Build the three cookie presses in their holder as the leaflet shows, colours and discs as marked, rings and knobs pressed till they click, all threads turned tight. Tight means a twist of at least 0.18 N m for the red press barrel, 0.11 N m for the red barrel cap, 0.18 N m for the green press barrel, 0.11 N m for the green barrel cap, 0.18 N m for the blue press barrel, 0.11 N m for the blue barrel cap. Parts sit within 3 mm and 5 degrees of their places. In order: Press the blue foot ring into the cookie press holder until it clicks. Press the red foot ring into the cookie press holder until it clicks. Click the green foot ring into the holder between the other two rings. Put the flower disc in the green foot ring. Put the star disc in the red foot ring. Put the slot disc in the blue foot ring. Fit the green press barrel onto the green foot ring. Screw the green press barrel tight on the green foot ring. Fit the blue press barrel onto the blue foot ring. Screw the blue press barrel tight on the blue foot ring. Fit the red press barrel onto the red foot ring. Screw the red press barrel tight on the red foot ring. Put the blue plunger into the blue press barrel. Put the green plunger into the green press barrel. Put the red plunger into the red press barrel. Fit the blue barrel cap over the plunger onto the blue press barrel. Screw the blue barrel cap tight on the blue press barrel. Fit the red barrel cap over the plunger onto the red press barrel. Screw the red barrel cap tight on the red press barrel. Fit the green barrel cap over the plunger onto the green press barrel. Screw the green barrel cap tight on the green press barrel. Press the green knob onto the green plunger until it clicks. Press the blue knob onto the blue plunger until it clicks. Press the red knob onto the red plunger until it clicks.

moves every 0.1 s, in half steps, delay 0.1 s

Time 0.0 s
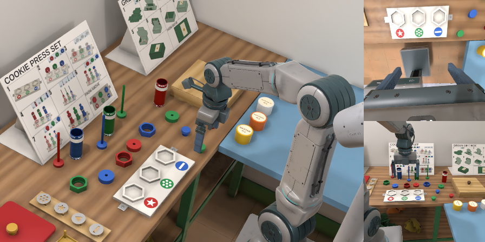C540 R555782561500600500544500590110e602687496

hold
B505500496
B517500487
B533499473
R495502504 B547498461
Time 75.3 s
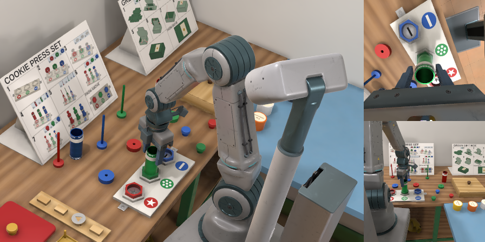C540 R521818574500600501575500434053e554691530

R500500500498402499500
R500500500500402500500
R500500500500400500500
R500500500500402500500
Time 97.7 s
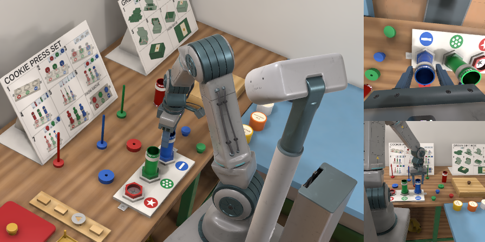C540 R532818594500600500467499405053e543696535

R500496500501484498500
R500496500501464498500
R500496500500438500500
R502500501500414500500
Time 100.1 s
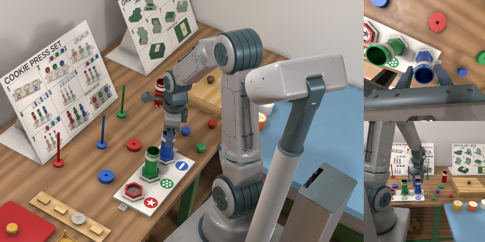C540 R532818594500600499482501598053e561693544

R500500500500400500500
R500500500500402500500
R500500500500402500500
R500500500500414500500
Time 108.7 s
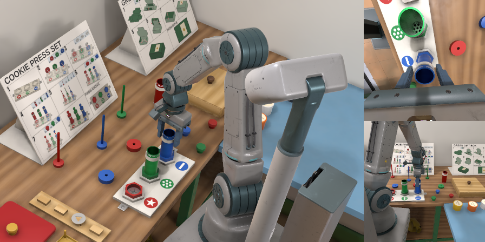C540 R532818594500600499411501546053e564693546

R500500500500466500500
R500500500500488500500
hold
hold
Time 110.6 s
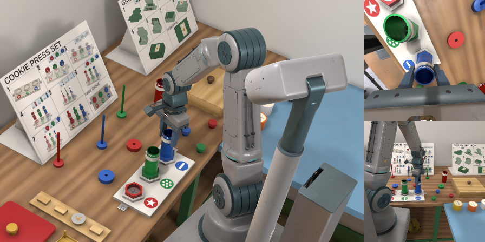C540 R532818594501600500443501582043e562693545

R500506500500598500500
R501504498500598500500
R501506498500600500500
R501506498501600498500
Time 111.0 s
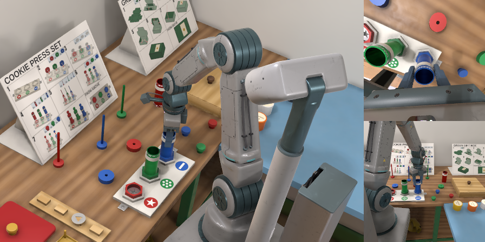C540 R532818594500600499508501600043e559693544

R501506498501600498500
R501506498501598498500
R501506498500598500500
R501506498500600500500
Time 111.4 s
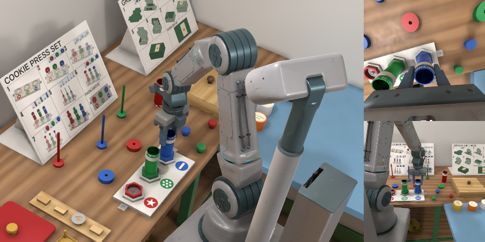C540 R532819594500600499576500565043e556694542

R501504498500600500500
R501506498501598498500
R501506498501598498500
R501506498503600499500
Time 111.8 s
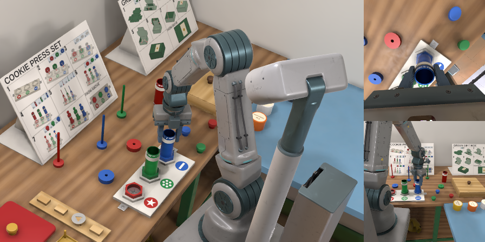C540 R532819594500600499599500511043e554694541

R501504498500600500500
R501504498500598500500
R501506498500598500500
R500506500500600500500
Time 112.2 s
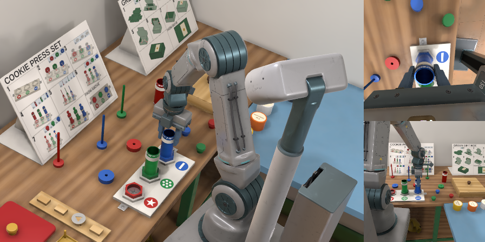C540 R532819594500600499584500445043e551694540

R500506500500600500500
R498506499503600499500
R498504499503598499500
R500504500502598501500
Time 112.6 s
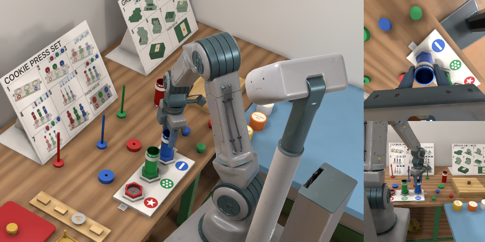C540 R532819594501600500529499404043e547695538

R500506500502588501500
R500506500500572500500
R500506500500546500500
R500504500501522498500
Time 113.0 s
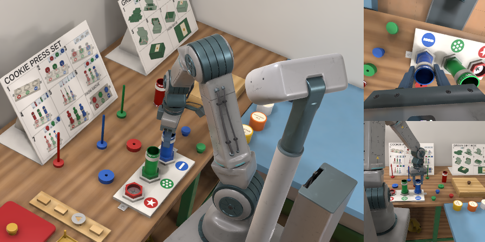C540 R532819594500600499474499403043e543696536

hold
hold
R500504500500500500510
hold
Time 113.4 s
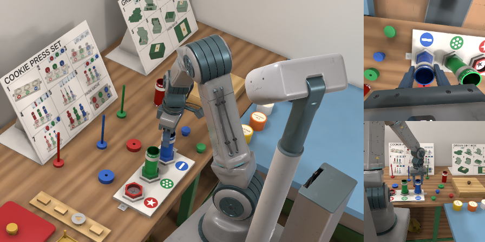C540 R532819594501600499469500405046e542696535

hold
R500498500502490501500
R499496502502476501500
R499494502500450500500
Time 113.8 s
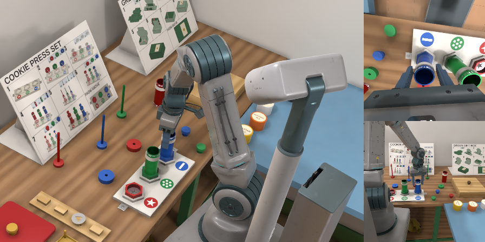C540 R532819594500600500474500404053e542696536

R499496502500422500500
R500500500500406500500
R500500500500402500500
R500500500498402499500
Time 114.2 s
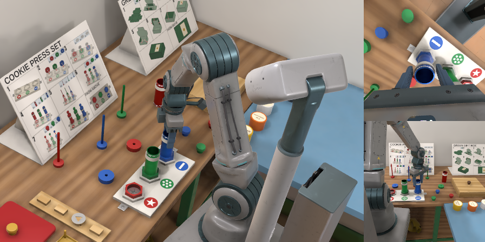C540 R532819594500600500528500404053e546695537

R500500500498400499500
R500500500500400500500
R500500500500402500500
R500500500500402500500
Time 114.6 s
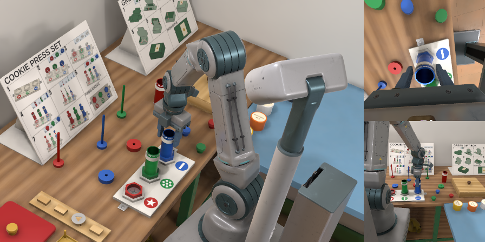C540 R532819594500600500588500452053e551694539

R500500500498402499500
R500500500498402499500
R500500500500400500500
R500500500500400500500
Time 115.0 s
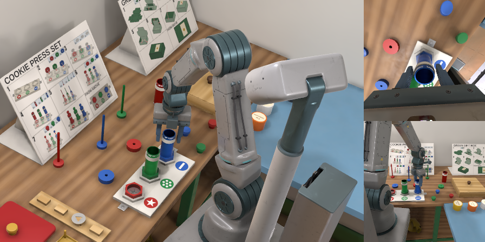C540 R532819594500600499599500511053e553694541

R500500500500402500500
R500500500500402500500
R500500500500402500500
R500500500498402499500
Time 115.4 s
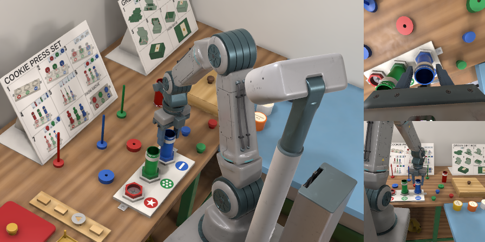C540 R532819594500600500569500573053e556694542

R500500500498402499500
R500500500500400500500
R500500500500400500500
R500500500500400500500
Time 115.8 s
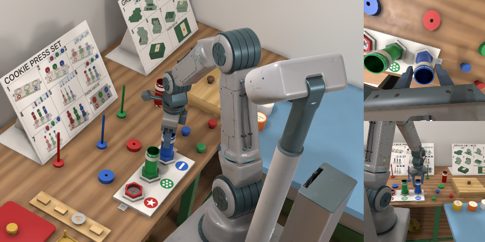C540 R532819594500600500506500600053e559694544

R500502500500402500500
R500500500500402500500
R500500500500402500500
R500500500500402500500
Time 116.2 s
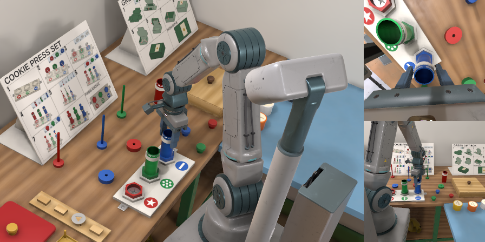C540 R532819594500600500440501580053e562694545

R500500500500408500500
R500500500500424500500
R500500500500448500500
R500500500500474500500
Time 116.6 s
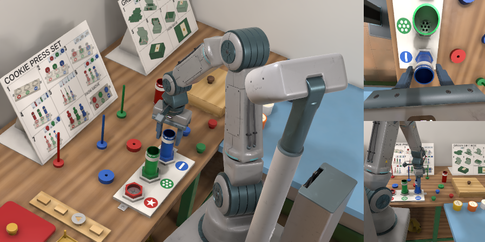C540 R532819595500600500405500530053e564694547

hold
hold
R500500500500500500496
R500502500
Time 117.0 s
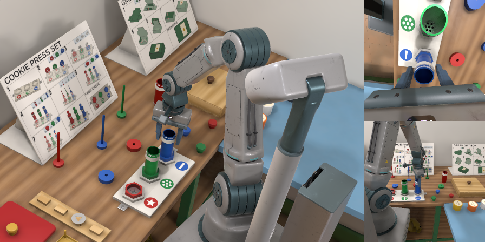C540 R532819595500600500403500526049e565694547

R501504498500500500482
hold
R500504500
hold
R500506500
hold
R500506500500506500500
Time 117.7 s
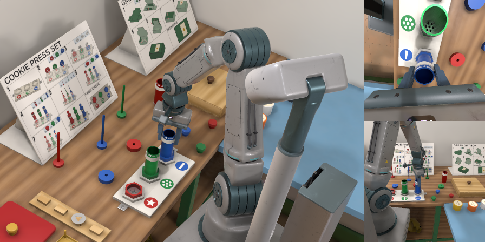C540 R532819594500600500403500526043e565694547

R500506500500536500500
R500506500500570500500
R500506500500592500500
R500504500500598500500
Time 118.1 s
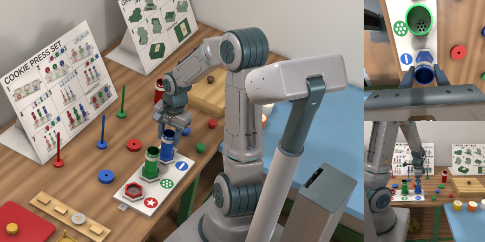C540 R532819594501600500421501562043e563694546

R500504500500600500500
R500506500502600501500
R500506500502600501500
R500506500502600501500
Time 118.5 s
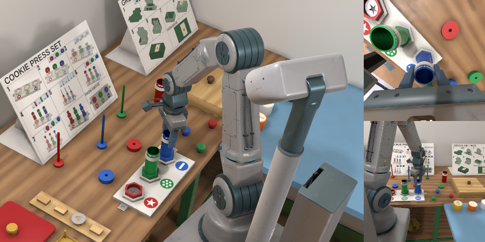C540 R532819594500600500471500596043e561694545

R500504500500600500500
R500504500500598500500
R500506500500598500500
R500506500500600500500
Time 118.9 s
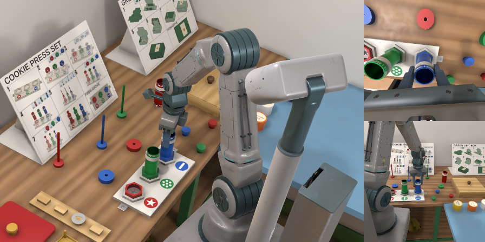C540 R532819594500600499538500593043e558694544

R500506500500600500500
R500506500502600501500
R500504500502600501500
R499506502502600501500
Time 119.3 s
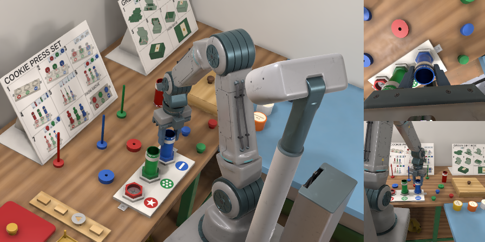C540 R532819594500600500592500539043e555694542

R500506500500598500500
R500506500500598500500
R500504500500600500500
R500504500500600500500
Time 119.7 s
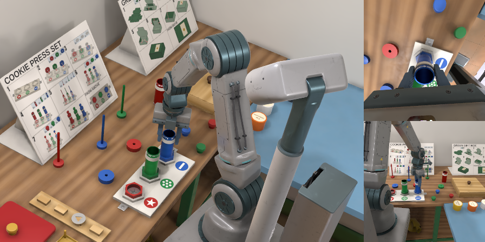C540 R532819594500600500596500472043e551694540

R500506500502600501500
R500506500502598501500
R500506500502600501500
R502506501502600501500
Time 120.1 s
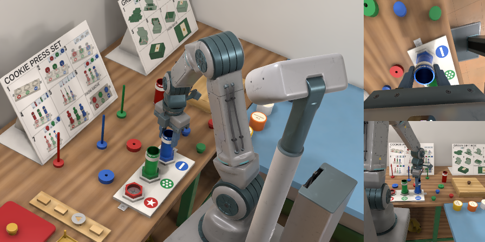C540 R532819594500600500563500423043e549695539

R502506501502600501500
R502504501500598500500
R502504501500590500500
R500506500500576500500
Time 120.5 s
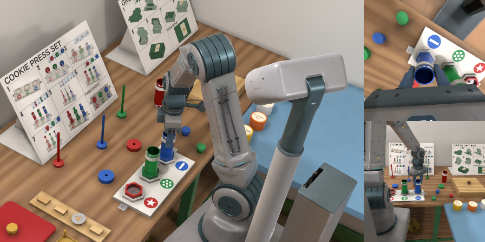C540 R532819594500600500500500400043e544695537

R500506500500554500500
R500506500500528500500
hold
hold
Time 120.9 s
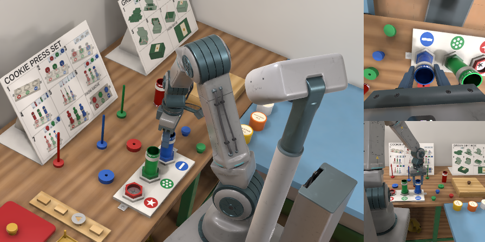C540 R532820594500600500470500405044e541696536

R502504501500512500500
R502504501500522500500
R500504500500518500500
R500504500
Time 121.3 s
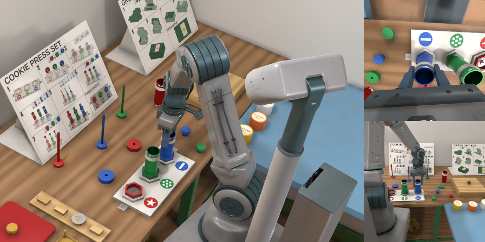C540 R532820594500600500461500408043e540697536

R500504500500504500500
hold
hold
R500500500500500500500
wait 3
R500500500500500500513
hold
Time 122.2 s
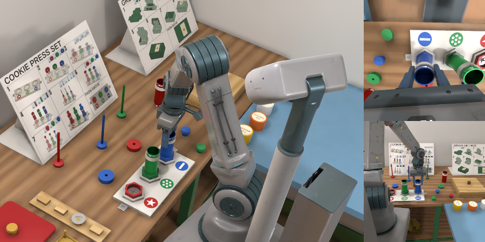C540 R532820594500600500461500408043e540697535

hold
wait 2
R500494500
R500484500500502500500
R500466500
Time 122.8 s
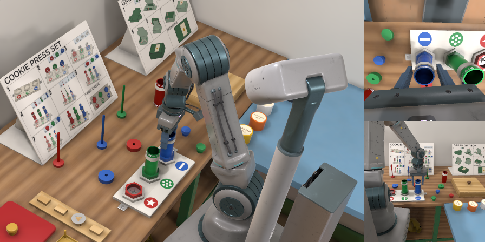C540 R532819594500600500461500408056e541696535

R499448502
R500436515500488500500
R498434536501470498504
R495450568501446498500
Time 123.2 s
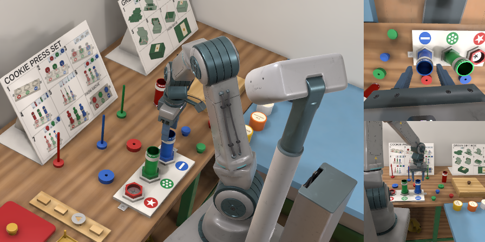C540 R532808596500600500465500406057e548693531

R493468593498426499504
R494486606498412499500
R492494605500406500503
R494500597500404500500
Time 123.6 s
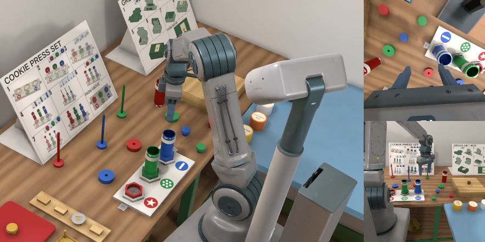C540 R531802612501600500509499400064e544696539

R493504593500404500500
R493508593500402500500
R493510595500402500500
R493514599500404500500
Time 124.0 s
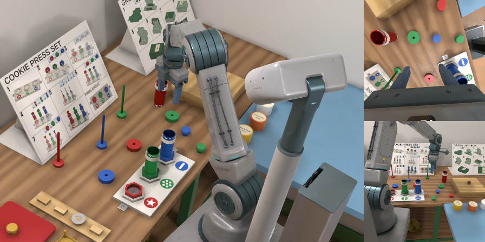C540 R529803632500600500570499429067e542703555

R493520604500404500503
R493528610502410501500
R492534612502420501500
R492534590500448500500
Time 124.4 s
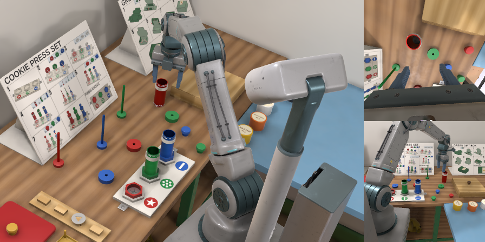C540 R528806653500600500599500488070e543715573

R494528560500476500500
R496516529
hold
R499500502
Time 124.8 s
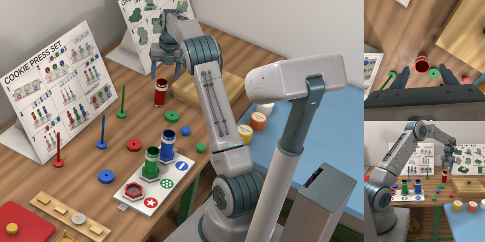C540 R526812667500600500599500512070e544727585

hold
hold
R499504497500490500500
R495510496500480500497
R493522495500476500500
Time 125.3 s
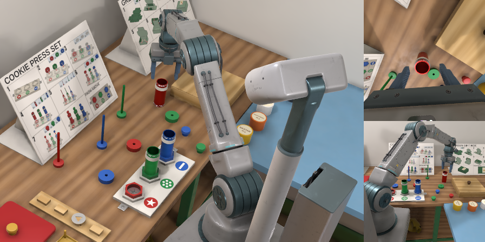C540 R526813667500600500599500516070e544727585

R493532495500478500500
R497538497500486500495
R499538497500494500493
R500532500
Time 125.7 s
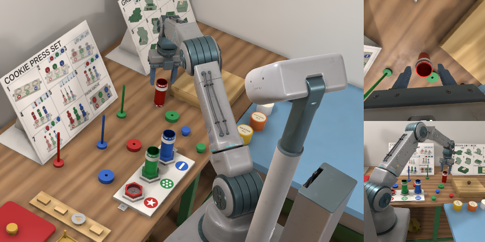C540 R525818666500600500596500528062e544729585

R500524500
R500512500
hold
R501500498500500500479
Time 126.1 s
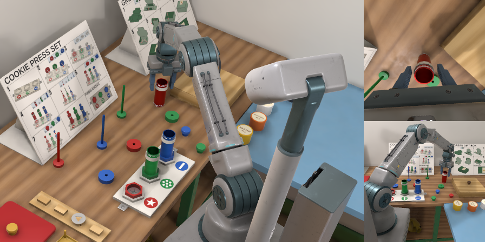C540 R525823666500600500596500528060e543730587

hold
hold
R500500500
R500500500500500500493
R500500500500500500504
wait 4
R500490500
R497476497
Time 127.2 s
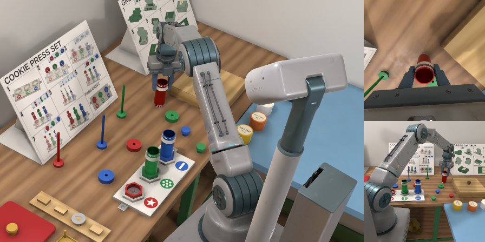C540 R525823666500600500596500528044e543730587

R481454483500490500500
R464438461500478500500
R454428429500462500500
R454428398500450500500
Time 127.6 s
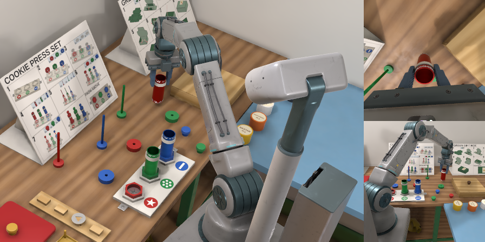C540 R521814661500600500592500538044e543721579

R459434376500438500500
R463442367498430499500
R467452362498424499500
R470458359498420499500
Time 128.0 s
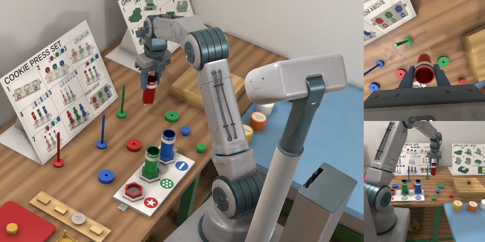C540 R512801635500600501567500574044e547704560

R472462356498416499500
R474468355498414499500
R477476354498416499500
R482482353498418499500
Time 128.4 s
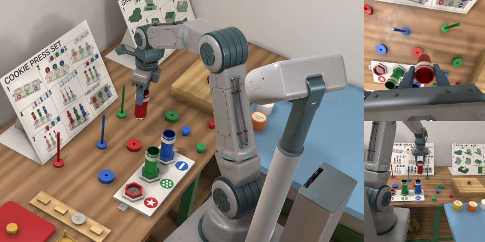C540 R507794606499600500514500599044e555694541

R485490350498420499500
R487500351498424499500
R492518354498432499500
R501536359498442499500
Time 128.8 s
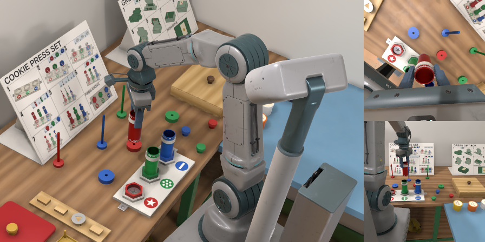C540 R504793576500600500460500592044e563689526

R511564381498456499500
R520582411499470502500
R522578448497484501500
R517556479
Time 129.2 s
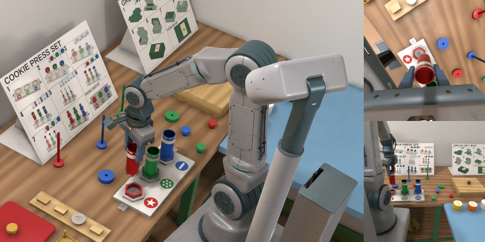C540 R507804555500600500437500578044e564688522

R510528496500498500500
R504510500
R500500500
hold
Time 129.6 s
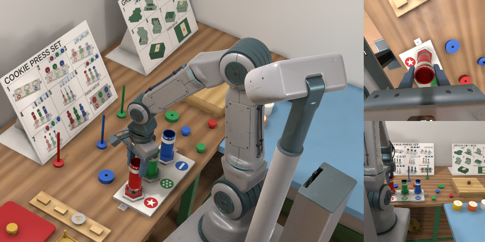C540 R509812553500600500435500576044e562689524

hold
hold
R500504500
R499510502
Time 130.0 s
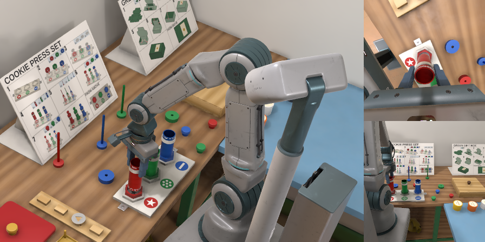C540 R509812553500600500435500576044e562689524

R499516502
R500518500
R500516500
R500510500
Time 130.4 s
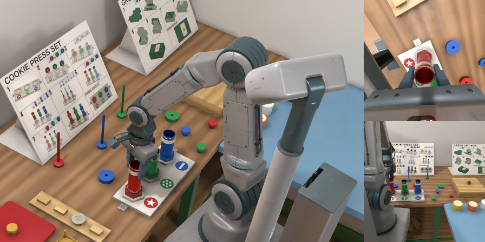C540 R509815553500600499435500576044e560689526

hold
hold
hold
R500510500499500502500
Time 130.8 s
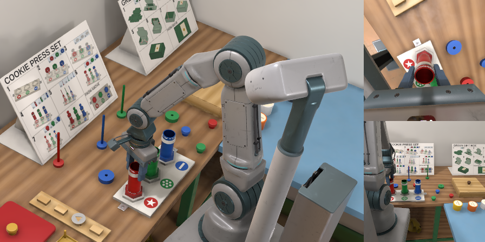C540 R509816553500600500435500576044e559690527

R500518500
R500514500
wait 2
R500508500500500500490
R500506500
R500504500500522500500
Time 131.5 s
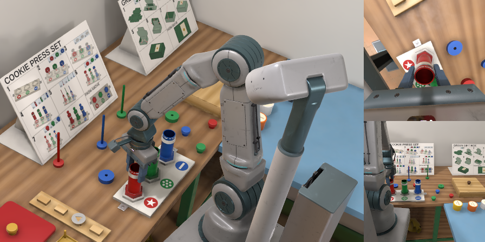C540 R509818553499600499435500576043e558690528

R499504502500558500500
R500504500500586500500
R500504500500598500500
R500504500498600499500
